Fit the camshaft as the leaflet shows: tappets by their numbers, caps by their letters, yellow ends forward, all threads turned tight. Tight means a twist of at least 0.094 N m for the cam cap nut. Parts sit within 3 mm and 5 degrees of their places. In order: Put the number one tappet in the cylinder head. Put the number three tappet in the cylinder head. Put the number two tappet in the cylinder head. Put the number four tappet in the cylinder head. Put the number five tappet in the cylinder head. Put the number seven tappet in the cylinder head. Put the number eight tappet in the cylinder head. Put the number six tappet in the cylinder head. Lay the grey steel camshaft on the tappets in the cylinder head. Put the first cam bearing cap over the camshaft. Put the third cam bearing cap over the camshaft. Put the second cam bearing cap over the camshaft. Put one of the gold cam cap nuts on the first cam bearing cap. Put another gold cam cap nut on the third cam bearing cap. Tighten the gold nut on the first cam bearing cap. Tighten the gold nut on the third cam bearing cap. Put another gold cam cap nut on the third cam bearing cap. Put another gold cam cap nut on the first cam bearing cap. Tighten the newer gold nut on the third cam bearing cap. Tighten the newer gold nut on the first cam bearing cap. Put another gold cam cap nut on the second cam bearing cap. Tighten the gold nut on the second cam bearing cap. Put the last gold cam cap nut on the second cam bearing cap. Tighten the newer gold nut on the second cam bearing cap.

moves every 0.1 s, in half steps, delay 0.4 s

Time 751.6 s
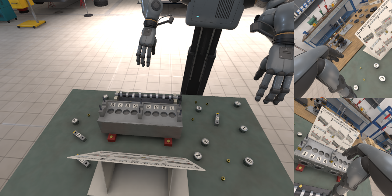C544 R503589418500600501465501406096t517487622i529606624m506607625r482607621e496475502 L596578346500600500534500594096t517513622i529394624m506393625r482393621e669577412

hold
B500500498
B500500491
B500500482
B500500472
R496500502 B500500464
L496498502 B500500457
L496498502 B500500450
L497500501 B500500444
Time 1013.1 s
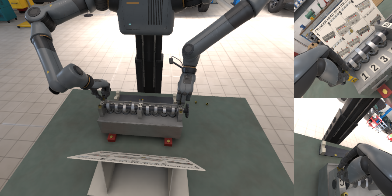C544 R442625388501600500561500580005t517536623i524558624m506558624r486543556e382547430 L540625379500600500523500597005t517464623i524442625m506444625r486457557e607511407

Rt500496500i500504500m500504500 L499498497500396500500t500506500i501495500m500493500r500501501
Rm500504500 L499498497498392499500t500504501i500496500m500494500r500501505
Rm500502500 L499498497499392497500t500503500r500502506
Ri500501500m500501500r500498504 L498500499501392498500r500502507
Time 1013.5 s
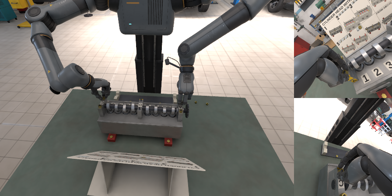C544 R442625389500600499556501583009t517534623i525560624m506560624r486543556e383546429 L540624379500600500494500600009t517466623i525439625m506442625r486457557e606514404

Rt500499500i500501500r500499505 L498500499500392500500i500501500
Rr500499505 L501500498498392499500r500500503e476542486
Rt500499500r500499506 L501500498500394500500r500500502
Rt500499500m500501500r500499505 L501500498500394500500
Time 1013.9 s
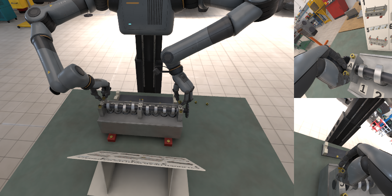C544 R442625389500600500555500583016t517531623i525563624m506564624r486542557e383547429 L540624378500600500417500555019t517471623i525435625m506436625r487459563e593529392

Rr500499504 L501500498500392500500
L503500499500394500500
Rr500500501 L503500499500394500500
Rr500500501 L503502499500392500500
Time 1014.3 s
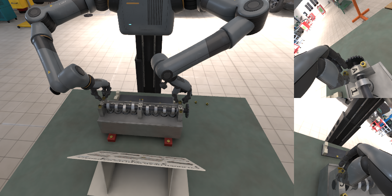C544 R442625389500600500555500583017t517530623i525564624m506564624r487541563e383547429 L540623378500600500401500487019t517471623i525436625m506436625r487460566e590536390

L502502501498392499500
L502500501497394501500
L503500502499394502500
L502500504499394502500
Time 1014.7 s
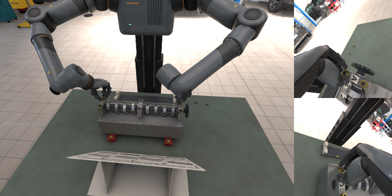C544 R442625389500600500555500583018t517530623i525564624m506565624r487540566e383547429 L540624378500600501452501413019t517471623i525436625m506436625r487460567e594545395

L501500503500392500500e558488560
L501500503500392500500
L500502504497394501500
L498502503497394501500
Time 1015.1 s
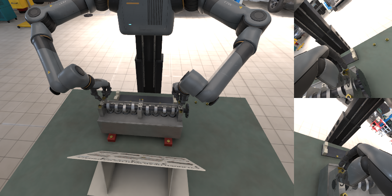C544 R442625388500600500555500583018t517530623i525564624m506565624r487540567e383547429 L541624378500600500521500402019t517471623i525436625m506436625r487460567e602547402

L498502503497392501500
L498502503497394501500
L498502503497410501500
L496502502497428501500e512458523
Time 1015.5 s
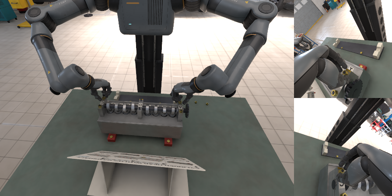C544 R442625388500600500555500583018t517530623i525564624m506565624r487540567e383547429 L541624378501600501586500449019t517471623i525436625m506436625r487460567e615543415

L496502502500436500500
L497500501499456502500
L497500501499482502500
hold
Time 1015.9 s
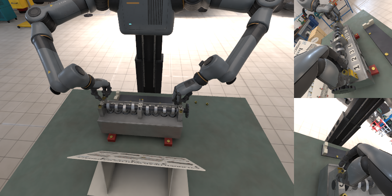C544 R442625389500600500555500583018t517530623i525564624m506565624r487540567e383547429 L541624378501600500598499520019t517471623i525436625m506436625r487460567e622535428

hold
hold
hold
hold
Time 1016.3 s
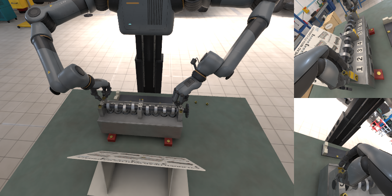C544 R442625389500600500555500583018t517530623i525564624m506565624r487540567e383547429 L540625378500600500589500545019t517471623i525436625m506436625r487460567e623529429

R499500497
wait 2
L502500501i500503500m500502500
L502500501500502500500t500496501i499507500m500506500
L500500500500504500500
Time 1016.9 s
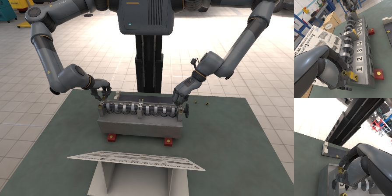C544 R442625388500600500555500583018t517530623i525564624m506565624r487540567e383547428 L540625378500600500590500545019t517471623i525436625m506436625r487460567e623529429

L500500500500504500500t500495500i500505499m500506500
L500500500500506500500t500496499m500501499
L502500501500508500500t501495499i500504499m500501499r500500499
L502500501500512500500t501493498i500505499m500502499r500500497
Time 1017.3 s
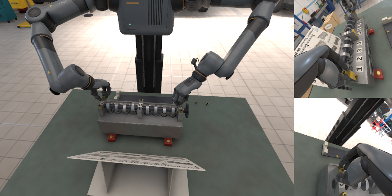C544 R442625388500600500555500583018t517530623i525564624m506565624r487540567e383547428 L541625378500600500590500544013t517469624i525440625m506439625r487460567e623529429

L500500500500524500500t500495499
L500500500500556500500t500495498m500503499r500500497
L500500500500586500500t500494498i500505498r500500497
L501500498500598500500t501493498m500503498r500500497
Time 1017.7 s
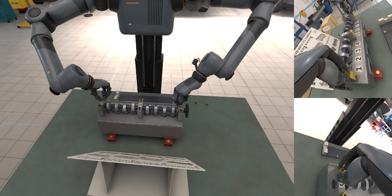C544 R442625388500600500555500583018t517530623i525564624m506565624r487540567e383547428 L541625378500600500592500539007t517466624i524442625m506442624r487460566e623530430

L501500498500600500500t501492497i500505498m500504498r500500497
L503498499500602500500t501490497i499507497r500500497
L503498499500602500500i499510497
L503498499499602497500t500490497i499512496m500502499r500499498
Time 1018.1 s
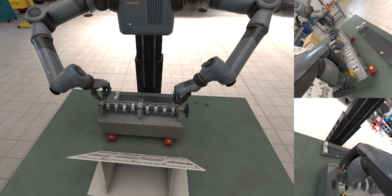C544 R442625388500600500555500583018t517530623i525564624m506565624r487540567e383547428 L541625378500600500600500491006t517465623i524443625m506443624r487460562e621536426

L503498499499602497500
L501498498501600498500
L501498498499600497500r500499499
L501498498498600499500
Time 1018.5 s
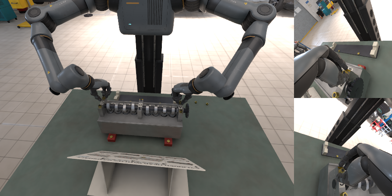C544 R442625388500600500555500583018t517530623i525564624m506565624r487540567e383547428 L541625378499600500558500418007t517465623i525440626m506444624r487460558e610545410

L500498500500600500500t501490497m500504499r500499499
L500498500500600500500
L500498500500600500500
L500498500498600499500e471470474
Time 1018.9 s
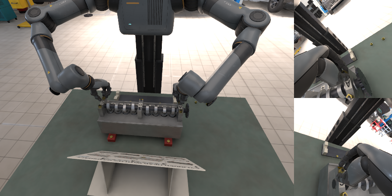C544 R442625388500600500555500583018t517530623i525564624m506565624r487540567e383547428 L541625378500600500485500401005t516464623i524444625m506443624r487458557e599547399

L499498502498600499500
L499498502501600498500
L499498502501598498500
L501498503500598500500
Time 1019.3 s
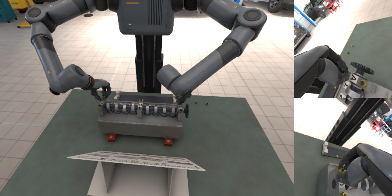C544 R442625388500600500555500583018t517530623i525564624m506565624r487540567e383547428 L540625378499600500426500432004t516465623i524444624m506443624r486458557e593544394

L501498503502600501500
L501498503500600500500
L501498503500592500500
L502498504500556500500
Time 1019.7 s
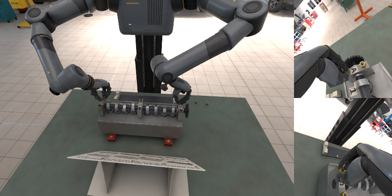C544 R442625388500600500555500583018t517530623i525564624m506565624r487540567e383547428 L540625378500600500401500512004t516465623i524445624m506444624r486458557e590535390

L502498504500518500500
hold
hold
hold
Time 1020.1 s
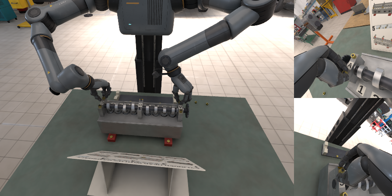C544 R442625388500600500555500583018t517530623i525564624m506565624r487540567e383547428 L540625378500600500425500567004t517465623i524444624m506444624r486458557e593529392

R502500504t500504500i500496500m500496500 Lt500494498i500504499m500501499
R502500504500502500500 L502498501502496501500t500499500i500501500m500501500
R502500504500504500500t500504500i500496500m500496500 L502496501502492501500t500501500i500499500m500499500
R502498501500504500500t500504500i500496500m500496500 L502496501500482500500t500502500i500499500m500498500
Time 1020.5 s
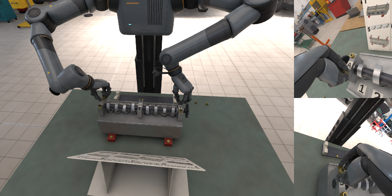C544 R442625388500600500555500583018t517530623i525564624m506565624r487540567e383547428 L540625378500600499428501569004t517465623i524444624m506444624r486458557e594527392

R502498501500504500500i500496500m500495500 L502496501500448500500t500502500i500498500m500498500
R500500500500508500500t500504500i500496500m500495500 L500498500500414500500t500502500i500498500m500497500
R500500500500514500500t500504499i500498499m500498499 L501500498500400500500t500504500i501494499m500494500r500501503
R500500500500524500500t502516494i499493497m500495496r500500498 L499502497500398500500r500502506
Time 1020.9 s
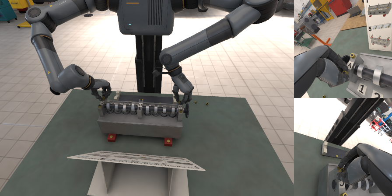C544 R442625388500600500557500582010t517534623i525560624m506561624r487540567e383547429 L540624378500600500425500566008t517467624i524443625m506443624r486458557e594527392

R500500500500548500500t503525489i499488495m500490494r500500497 L500504500500398500500t500501500r500502507
R501500503499572497500t504527487i499486494m500488493 L502504501500406500500r500501506
R502498504499582497500t504526488m500488494r500500497 L502502501500444500500r500500504
R502498504500584500500i499486494r500500497 L502500501500482500500i500500501
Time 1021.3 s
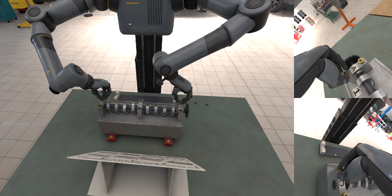C544 R442625388500600500566500575005t517536623i524558624m506558624r487540566e382546431 L540624378500600500400500499017t517471624i525437624m506437624r487459560e590537390

R503498502500584500500r500500497
R503498502499584497500r500500497 Lr500500501
R503498499499586497500t506523490i499489496m500489495r500500497
R503498499500580500500t506518493i499492497m500491496
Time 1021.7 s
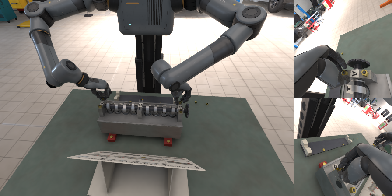C544 R442625389500600500597500526003t516538623i524557624m506557624r487540562e376543444 L540624378500600500411500455018t517471624i525435624m506436624r487460566e590542391

R504498498500548500500t508519492m500489495r500501498 L501500498
R503498495499516497500t508522491i499491496m500486493
Rt504523490m500484492r500501499
R498504496500500500500t501520491i499493497m500489494r500501499
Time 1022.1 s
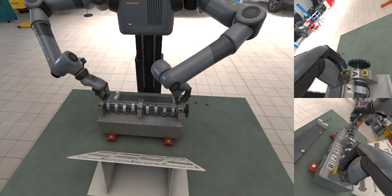C544 R443625390500600500593500464003t513537622i524555624m506559625r487540559e372534454 L540624378500600500410500456018t517471624i525436625m506436624r487460567e590542391

Rt501521491m500489495r500501499
Rt502521490m500488494r500501499
R498508496t502522490i499492497
hold
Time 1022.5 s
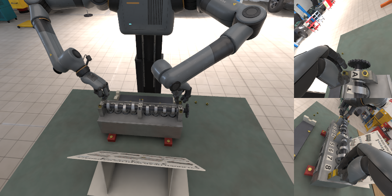C544 R443624389501600499590499457000t519541621i524552622m506557624r487541558e372533455 L540624378500600500410500456018t517471624i525436625m506436624r487460567e590542391

hold
L499502495
hold
L499500497
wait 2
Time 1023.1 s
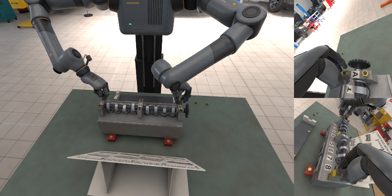C544 R443624389501600499590499456000t519542622i524552623m506557624r486543556e372533455 L540624378500600500410500456018t517471624i525436625m506436624r487460567e590542391

Rt501518491i500494497m500490495r500500501 Lt500494500i499506500m500504501
R498508496501496503500t500506497i500501499m500497497r500499504 L499502497500502500500
R498508496501494503500t498492501i501510501m500506500r500498508 L498502499500504500500i499507500m500505500
R498506496500494500500t498486502i501513502m500508501r500500507 L498500499500504500500t500500499i499507499m500506499
Rt498484503i501512502m500509502r500500506 L501500498500504500500i500502499m500506499
R500504500500496500500t498487502i500505501m500505501r500499503 L500500500500506500500t500499500i500503499m500501500
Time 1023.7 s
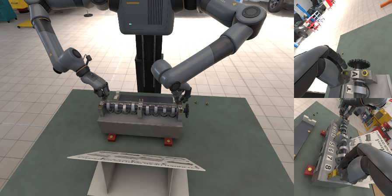C544 R443624389500600500590500457000t519542621i524553622m506557624r487542558e372533455 L540624378500600500410500456011t517467624i525440625m506439625r487460567e590542391

Rt500496500m500501500 L500500500500514500500t501487497i499507498m500504498r500500499
Rt500501500r500499501 L498500499500524500500t503476492i499512496m500509495r500500497
L498500499500548500500t503477491
L500500500500572500500t502479492i499511496r500500497
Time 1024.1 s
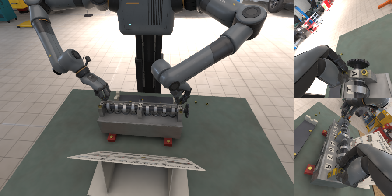C544 R443625389500600500592500460022t517527624i525566624m506566625r487541566e372534455 L540625378500600500409500460008t517467623i524443625m506443625r487460567e590541391

Rt500501500 L502500501500582500500t502479492i499512495m500510495r500500497
L502500501500584500500t503476490i499514494m500511494r500500497
L502500501500584500500t502480492i499512495m500509495r500500497
L500500500500584500500m500508496r500500497e519456507
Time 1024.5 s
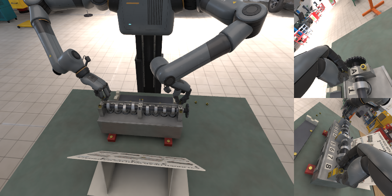C544 R443625389500600500592500460021t517527624i525565624m506565624r487540567e372534455 L540625378500600500401500487003t517463623i524445625m506443624r487460564e589540391

L500500500500584500500t499480492
L500500500502578501500t497479492i499514495r500499498
L498500499502548501500t496476490i499516494m500507496r500499498
L498500499500518500500t496474488i498518492m500508495
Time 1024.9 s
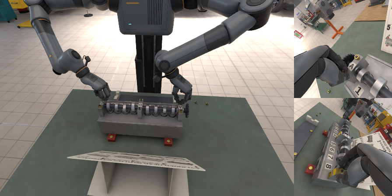C544 R443625389500600500592500460021t517528624i525565624m506565624r487540567e372534455 L540625378500600500413500549003t520464623i524444625m506445624r487460560e591532391

Lt496473488i498518492m500510495r500499499
Lm500511494
R500494500t500497500i500503500m500503500 Lt498480492i499512495m500509496
R497474501500496500500t500492500i501509500m500509500 L503500502500498500500t500494498i500501500m500504498
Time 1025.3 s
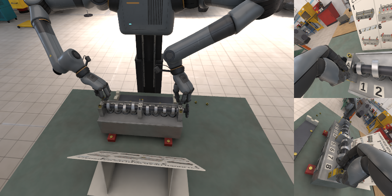C544 R443625389500600500592500460021t517528624i525565624m506565624r487540567e372534455 L540624378500600500443500582002t522462623i524444625m506445624r487459558e596525394

R488454497500492500500t500487500i501514500m500514500 L503500502502496501500t501501500i500496501m500501499r500501500
R449456488499484502500t500483500i502516500m500517500 L503500502502494501500t501502500i500496501m500500499
R410470479502474501500t500482500i502517500m500517500 L503500502t501502500i500496501m500499500
R389490476502470501500t500487500i501512500m500512500 L503498502500496500500t500502500i500496501m500499500
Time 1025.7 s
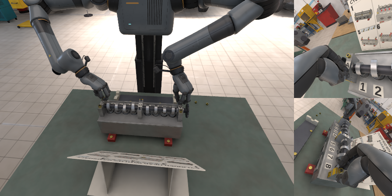C544 R442623389500600500592500461027t517525624i526569625m506569624r487540567e372532455 L539624378500600500444501583000t520462623i524447624m506443624r487458557e596524394

R382504472500468500500 Lt499506500i501491500m500495500r500500502
R380516471500468500500 Lt497509500i501488500m500493500r500501505
R380522471500468500500 Lt496507500i501493499r500501505
R380526471501468503500 Lt497502500i500499499r500501506
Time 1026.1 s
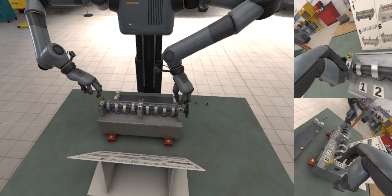C544 R429616386500600500597500475064t517507624i527587625m506587625r487540567e372528458 L539624378500600500442500581006t522465623i524442625m506442624r487459557e596525394

R384528473501468503500 Lr500500505
R394528475501470503500 Lt499499500
R407528477500474504500
R430526482500480504500 Lr500500501
